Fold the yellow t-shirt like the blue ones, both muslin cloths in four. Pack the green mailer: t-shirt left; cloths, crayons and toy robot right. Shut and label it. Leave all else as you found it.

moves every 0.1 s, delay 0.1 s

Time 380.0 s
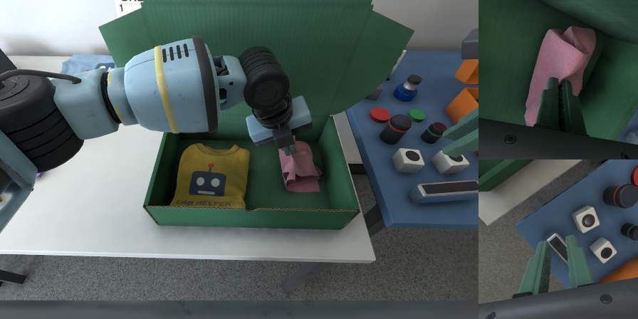C555 R581569306500598520536481591019e640526245 L529605329538592508592462512003e436551300 E500554

L488512500499501498500
L488512499499501498500
L488512499498501498500
L489510500
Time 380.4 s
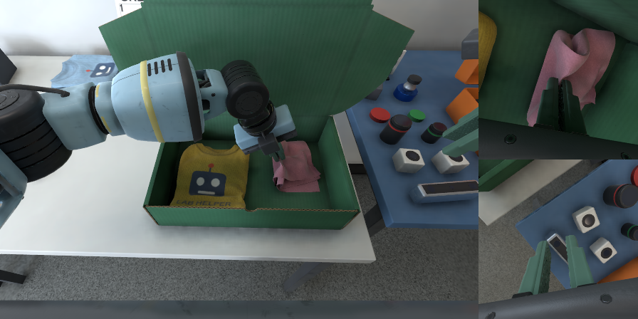C555 R581569306500598520536481591019e640526245 L524610329540591506591459512003e430555299 E500554

L492509500499500499500e492503498
L494508500499500499500e494502499
L496506500
L497504500
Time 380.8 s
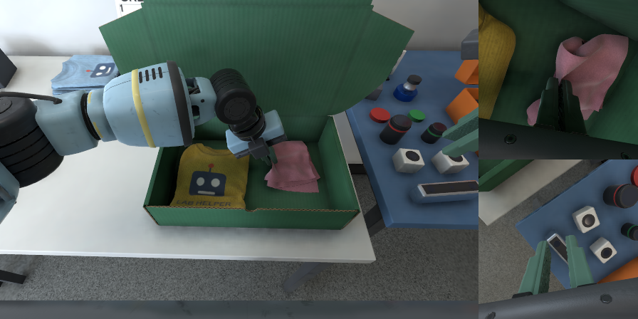C555 R581569306500598520536481591019e640525245 L521614329542591504590458512003e426557298 E500554

hold
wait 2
L499500499
L497500499
L495501498500501499500
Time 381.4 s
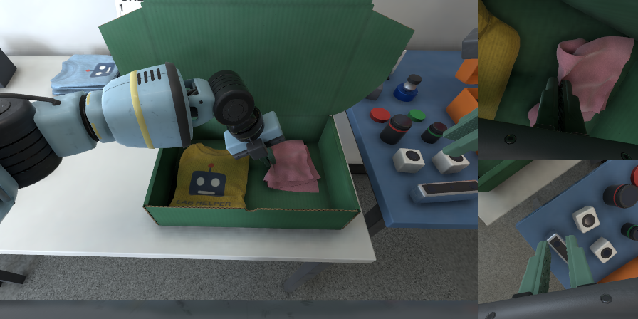C555 R581569306500598520536481591019e640526245 L520614329542591504590458512003e425558298 E500554

L494501497
L495501497
L497500498
hold
